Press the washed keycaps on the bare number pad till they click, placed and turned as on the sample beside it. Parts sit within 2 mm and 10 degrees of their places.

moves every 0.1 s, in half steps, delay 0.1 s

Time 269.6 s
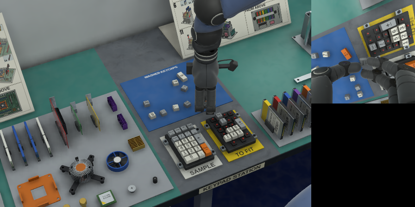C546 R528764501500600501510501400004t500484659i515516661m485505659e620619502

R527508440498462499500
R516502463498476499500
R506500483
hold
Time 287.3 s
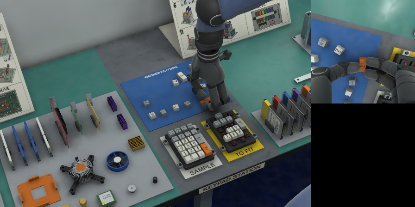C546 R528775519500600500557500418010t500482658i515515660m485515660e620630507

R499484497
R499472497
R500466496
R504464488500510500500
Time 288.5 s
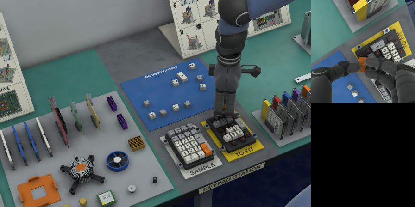C546 R541764501500600501476501403010t500482658i515514660m485515660e636628507

R540502437498584499500e535526506
R535504442498580499500e533520505
R533506447498576499500
R526502457498560499500
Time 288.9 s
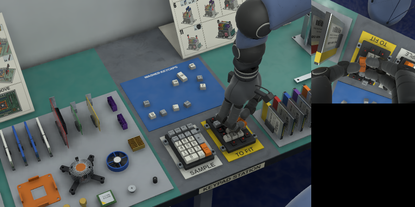C546 R550765489500600501423501436010t500482658i515514660m485515660e644632508

R517502470498540499500
R509500482500522500500
R503500490500510500500
R500498496498502499500
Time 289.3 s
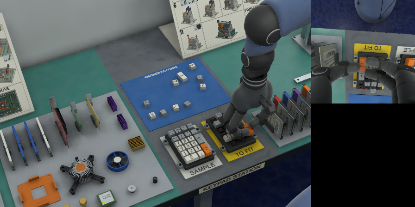C546 R553766483500600501409500459010t500482658i515514660m485515660e648635509

hold
hold
R498502499
R497506501501498498500
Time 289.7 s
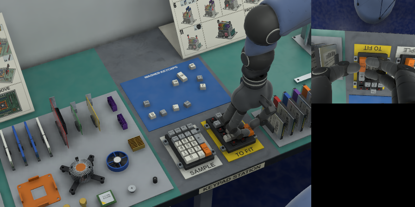C546 R553766483500600500409500459010t500482658i515514660m485515660e648635509

R497508501
R496508498500498500500
R497508496
R499508497502500501500
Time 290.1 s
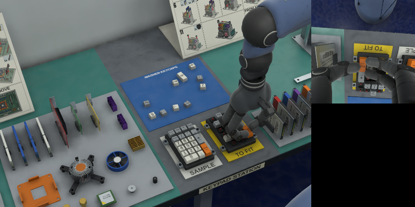C546 R553769484501600500409501458010t500482658i515514660m485515660e647637509

hold
R499502497
hold
hold
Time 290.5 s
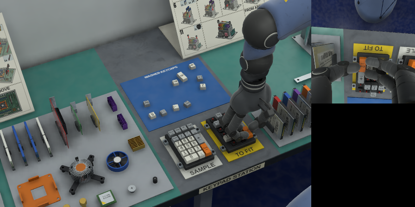C546 R553769484500600501409500458010t500482659i515514660m485514659e647637510

R499500497t500502499i500498499m500499500
R498498499t500501500i500500501m500499500
Rt500498500i500502500m500502500
R498496499t500497500i500503500m500503500
R499494497t500496500i500504500m500504500
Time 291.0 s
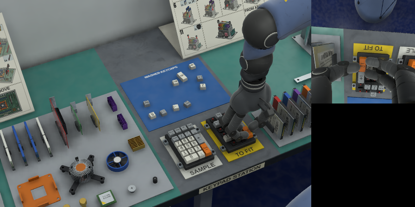C546 R553769484500600501409500458010t500482659i515514660m485514659e647637509

R499492497t500498500i500504500m500504500
R498488499e504490497
R498484499
hold
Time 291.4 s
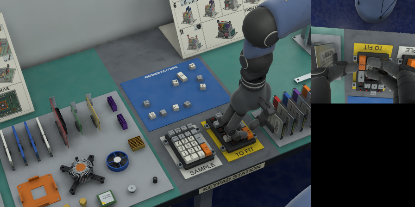C546 R553768484500600501409501458018t500478659i515519660m485519659e647636509

R499494497
Rm500500501
hold
R497498496
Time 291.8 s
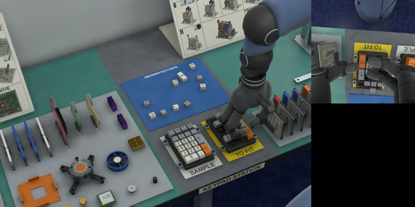C546 R553766484500600501409501458019t500478659i515519660m485519660e647635509

R486500488496500507500
R476502481494500513500
R484504488496500509500
R494508495
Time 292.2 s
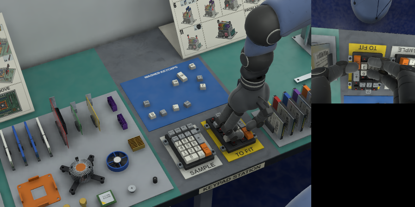C546 R549767482495600497410494458019t500478659i515519660m485519660e650638509

R497510496
R498510495
hold
R499504497
